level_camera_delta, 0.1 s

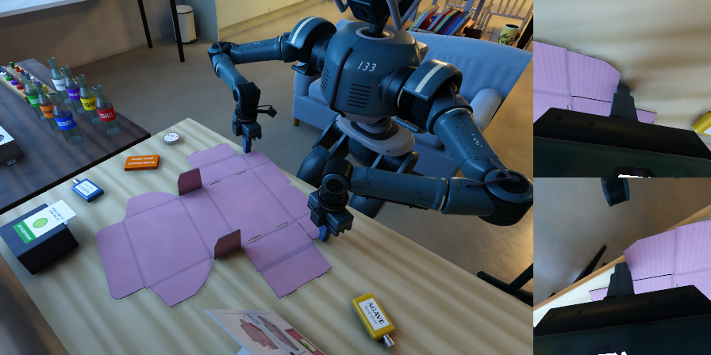R -54 659 846, -1 100 2, 52 3 -86, 0. L 160 659 489, 0 100 -1, 51 -1 -86, 0. Base. Camera 671, 1 68 73, 100 -2 0

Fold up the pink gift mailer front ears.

R502494496498500499500 L498493503501500500501 B500500500
